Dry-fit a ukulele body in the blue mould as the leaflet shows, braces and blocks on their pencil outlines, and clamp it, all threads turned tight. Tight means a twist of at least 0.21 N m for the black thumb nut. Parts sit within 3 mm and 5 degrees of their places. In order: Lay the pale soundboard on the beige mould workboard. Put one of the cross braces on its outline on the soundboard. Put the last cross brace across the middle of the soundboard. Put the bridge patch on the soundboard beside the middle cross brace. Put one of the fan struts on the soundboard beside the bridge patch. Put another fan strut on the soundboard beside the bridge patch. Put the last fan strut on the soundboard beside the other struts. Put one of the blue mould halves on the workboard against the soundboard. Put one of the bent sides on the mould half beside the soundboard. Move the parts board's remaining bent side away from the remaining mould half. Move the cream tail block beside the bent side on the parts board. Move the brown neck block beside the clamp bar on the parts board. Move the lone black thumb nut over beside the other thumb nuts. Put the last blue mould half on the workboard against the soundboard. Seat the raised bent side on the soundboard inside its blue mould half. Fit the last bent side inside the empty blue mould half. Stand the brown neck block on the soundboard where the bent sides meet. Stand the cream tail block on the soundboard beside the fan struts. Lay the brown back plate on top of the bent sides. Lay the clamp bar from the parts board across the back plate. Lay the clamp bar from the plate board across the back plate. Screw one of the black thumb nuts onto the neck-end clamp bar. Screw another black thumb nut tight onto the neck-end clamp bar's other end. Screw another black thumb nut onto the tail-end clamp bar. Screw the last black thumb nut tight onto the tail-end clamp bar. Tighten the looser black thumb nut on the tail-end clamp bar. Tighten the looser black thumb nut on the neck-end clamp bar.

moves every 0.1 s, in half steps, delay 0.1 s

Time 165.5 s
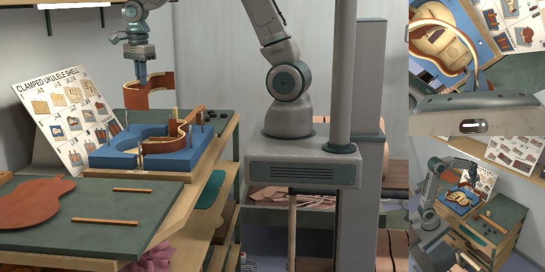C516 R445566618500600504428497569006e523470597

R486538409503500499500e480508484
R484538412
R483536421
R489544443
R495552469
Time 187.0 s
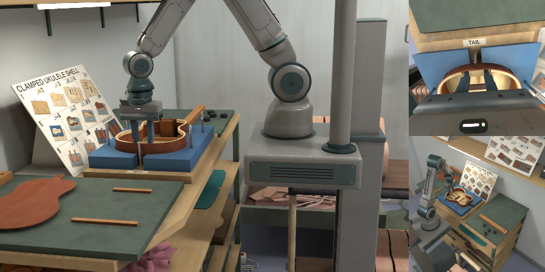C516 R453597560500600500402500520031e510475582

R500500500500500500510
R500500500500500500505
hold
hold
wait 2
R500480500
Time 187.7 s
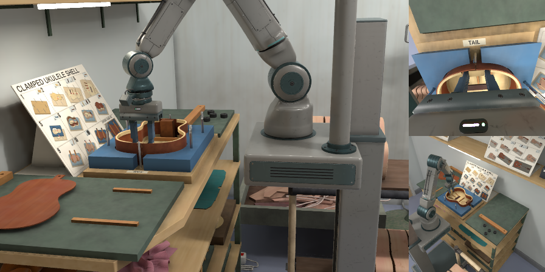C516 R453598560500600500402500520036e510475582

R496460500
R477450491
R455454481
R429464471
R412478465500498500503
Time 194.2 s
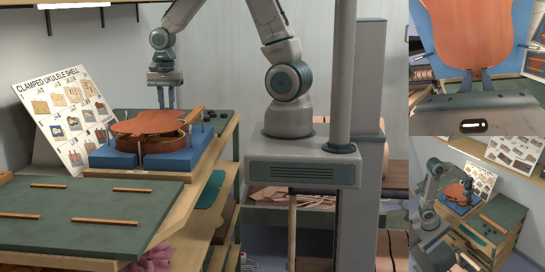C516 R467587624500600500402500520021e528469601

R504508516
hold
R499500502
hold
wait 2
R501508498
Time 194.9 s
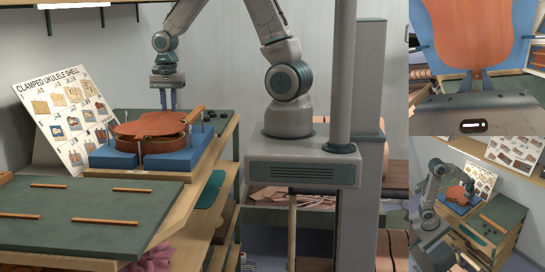C516 R467588626500600500402500520021e527469603

R501516498498500499500
R498516499
R498512499e495506513
R500510500
R502510501
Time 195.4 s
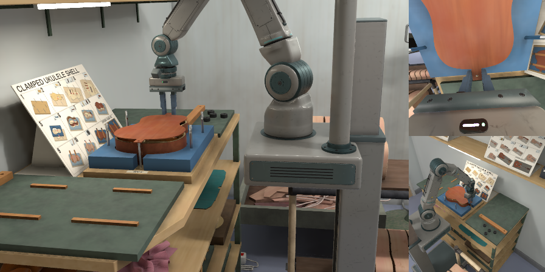C516 R467592626500600500402500520021e525471605

R500512500
R500510500
R500506500
hold
hold
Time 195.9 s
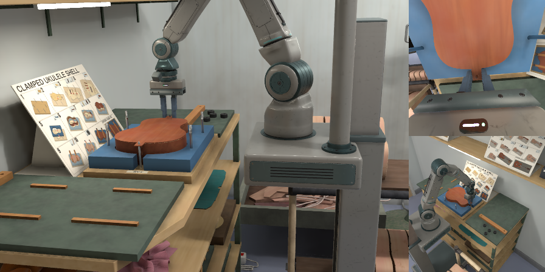C516 R467594626500600499402500520021e524471606

R500502500500500500511
hold
hold
hold
hold
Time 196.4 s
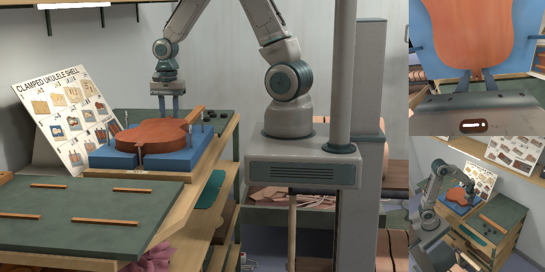C516 R467594626500600499402500520032e524471606

hold
R501482505
R504468516
R511474541
R518490568
R521500591
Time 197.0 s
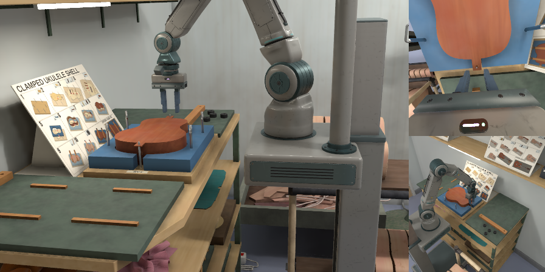C516 R470589635500600500402500520032e527470607

R525504600500500500515
R528508604
R527514606
R525520605
R526526603e499530562
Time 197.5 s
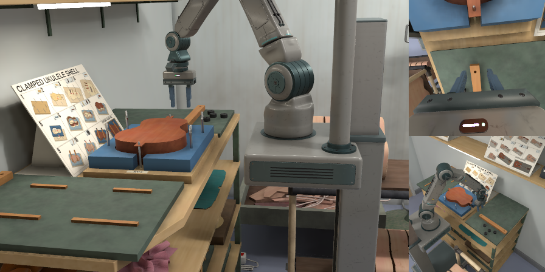C516 R477592663500600499402500520047e527475620

R526534598e500534564
R526538598e498538563
R525538593
R521536584
R516526565
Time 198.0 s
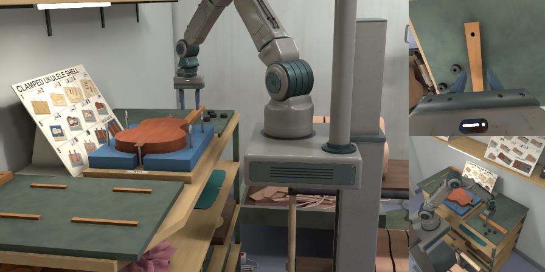C516 R484602689500600499402500520047e526486637

R511516541
R505508519
hold
hold
hold
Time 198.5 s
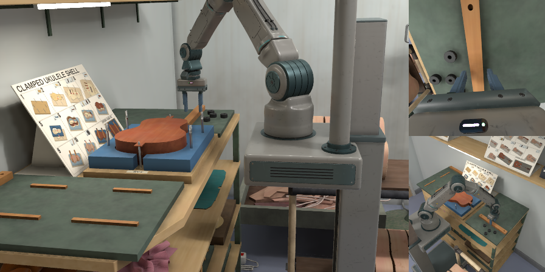C516 R486605695500600499402500520047e526489641

R500514500
R500528500
R500530500
R500522500
R500512500
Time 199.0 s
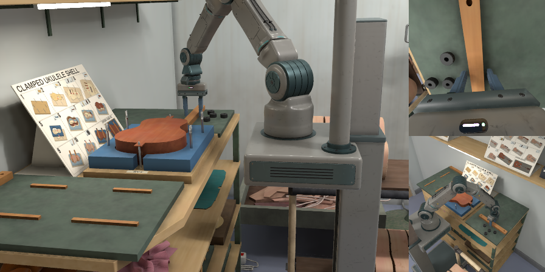C516 R486610695500600500402500520047e525492643

hold
hold
R501500498500500500460
R500500500500500500460
R500500500500500500460
R500498500500500500490
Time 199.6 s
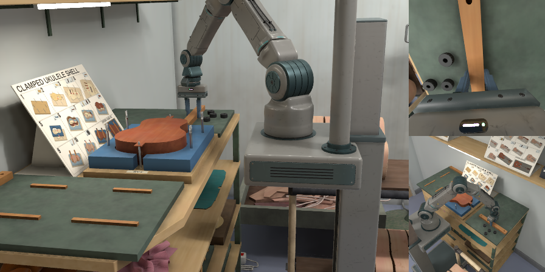C516 R486611695500600500402500520031e525492643

R500498500500500500490
R500500500500500500490
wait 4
R499480495
R496460486500496500500
R491450460500484500500
R484448433500476500500
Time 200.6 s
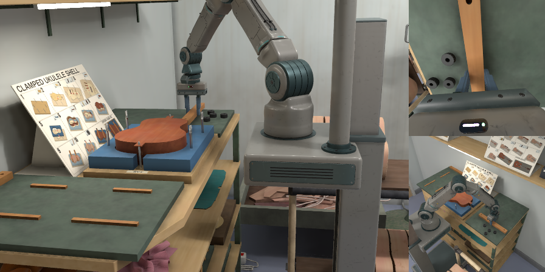C516 R485605692500600500401500517031e526487639

R480448415500470500500
R479450409500468500500e520456445
R480450410500466500500e521460448
R480450410498466499500
R478450406498466499500
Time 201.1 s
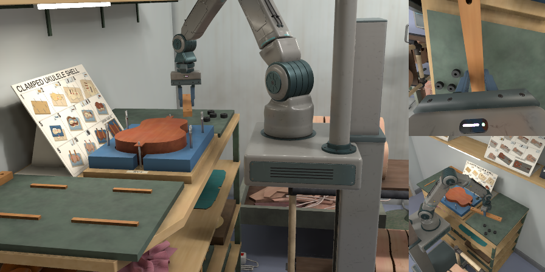C516 R480591669500600500401500487031e531475623

R478450406500468500500
R479450409500468500500
R479452409498466499500
R480456407498466499500
R479460405500466500500
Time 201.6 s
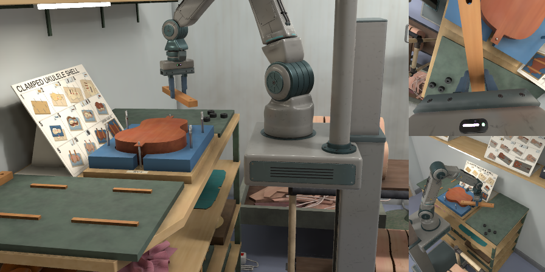C516 R473578644500600500410500457031e536468607

R478470402500464500500
R475480400500464500500
R475492400498464499500
R478500399498464499500
R478502399499464502500
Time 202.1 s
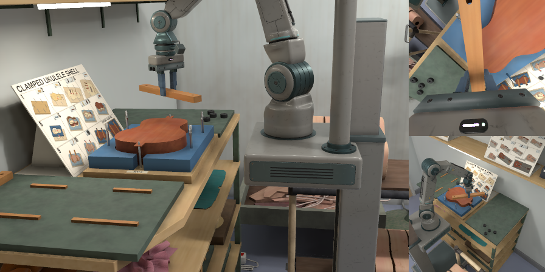C516 R467573616501600500430500429031e537465598

R476502398499464502500e489502491
R476502398498462499500
R477504401498462499500
R476504398499464502500
R478504399499466502500
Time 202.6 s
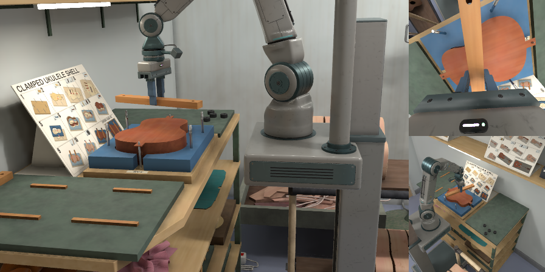C516 R460574589500600500459500409031e532466595

R480506415500470500500
R484508435500474500500
R493518461
R498524483499494502500
R498518496
